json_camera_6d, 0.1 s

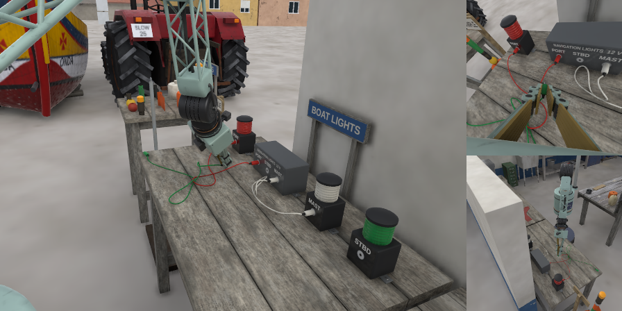R -32 18 1178, 19 45 87, 64 62 -46, 14. Camera 599, 3 -91 -42
{"arm": {"position": [-0.032, 0.018, 1.178], "rotation": [0.748, -0.641, 0.173, 0.637, 0.619, -0.460], "gripper": 0.014}}

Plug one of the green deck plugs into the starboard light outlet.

{"arm": {"position": [0.006, 0.035, 1.165], "rotation": [0.805, -0.589, 0.067, 0.514, 0.637, -0.575], "gripper": 0.000}}
